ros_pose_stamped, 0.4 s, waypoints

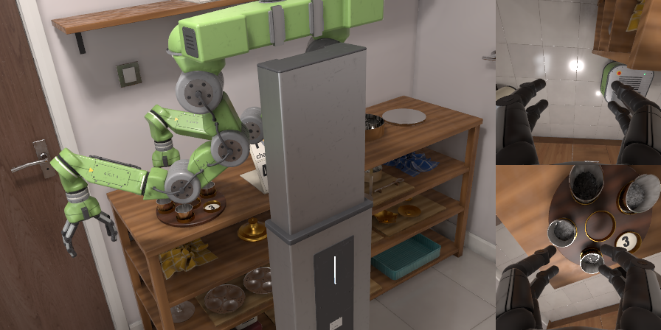R 435 208 118, 0 1 -100, -42 -91 -1, 66, tips 18 -41 147, 18 41 146, -18 41 147, -18 -41 147. L 278 526 121, 0 0 -100, 1 -100 0, 99, tips 18 58 147, 18 -58 147, -18 -58 146, -18 58 146. Base. Camera -947 657 883, 78 -43 -45, -52 -85 -9
right_pose: {position: {x: 0.4354, y: 0.2084, z: 0.1185}, orientation: {x: -0.977, y: 0.213, z: 0.001, w: 0.005}}
right_gripper: {position: 0.0659}
right_thumb: {thumb_x: 0.0184, thumb_y: -0.0408, thumb_z: 0.1470}
right_index: {index_x: 0.0184, index_y: 0.0411, index_z: 0.1464}
right_middle: {middle_x: -0.0184, middle_y: 0.0410, middle_z: 0.1465}
right_ring: {ring_x: -0.0184, ring_y: -0.0410, ring_z: 0.1468}
left_pose: {position: {x: 0.2778, y: 0.5261, z: 0.1205}, orientation: {x: -1.000, y: -0.007, z: 0.002, w: 0.001}}
left_gripper: {position: 0.0995}
left_thumb: {thumb_x: 0.0182, thumb_y: 0.0577, thumb_z: 0.1470}
left_index: {index_x: 0.0184, index_y: -0.0578, index_z: 0.1467}
left_middle: {middle_x: -0.0184, middle_y: -0.0579, middle_z: 0.1465}
left_ring: {ring_x: -0.0184, ring_y: 0.0579, ring_z: 0.1465}
base: {forward: 0.0000, left: 0.0000, turn_left: 0.000}

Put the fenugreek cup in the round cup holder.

right_pose: {position: {x: 0.3504, y: 0.0865, z: 0.1191}, orientation: {x: -0.964, y: 0.264, z: 0.003, w: 0.000}}
right_thumb: {thumb_x: 0.0184, thumb_y: -0.0407, thumb_z: 0.1471}
right_index: {index_x: 0.0184, index_y: 0.0415, index_z: 0.1466}
right_middle: {middle_x: -0.0184, middle_y: 0.0417, middle_z: 0.1469}
right_ring: {ring_x: -0.0184, ring_y: -0.0413, ring_z: 0.1466}
left_pose: {position: {x: 0.2777, y: 0.5255, z: 0.1211}, orientation: {x: -1.000, y: -0.007, z: 0.002, w: 0.002}}
left_gripper: {position: 0.0997}
left_thumb: {thumb_x: 0.0181, thumb_y: 0.0576, thumb_z: 0.1470}
left_index: {index_x: 0.0184, index_y: -0.0581, index_z: 0.1467}
left_middle: {middle_x: -0.0184, middle_y: -0.0578, middle_z: 0.1469}
left_ring: {ring_x: -0.0184, ring_y: 0.0579, ring_z: 0.1469}
base: {forward: 0.0000, left: -0.0001, turn_left: 0.000}
